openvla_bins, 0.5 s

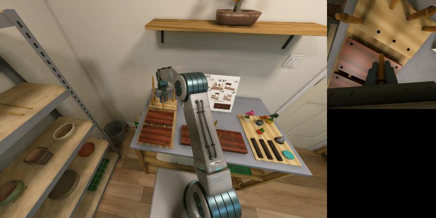R -6 -63 855, 0 71 70, 90 -31 31, 15. Base. Camera 720, 0 -69 -73

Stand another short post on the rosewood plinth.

182 192 60 123 154 154 0 128 128 128
